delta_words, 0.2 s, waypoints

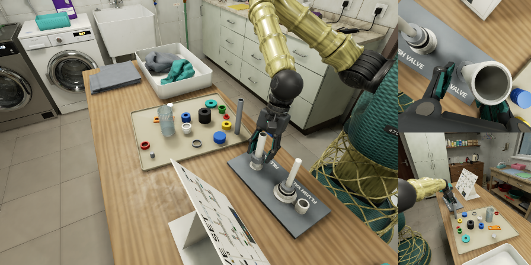R 192 540 492, -20 95 -23, -76 0 65, 53. Camera 612, -2 67 74, 100 3 0

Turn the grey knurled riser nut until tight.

R left 5 down 1 away 2 ccw 18
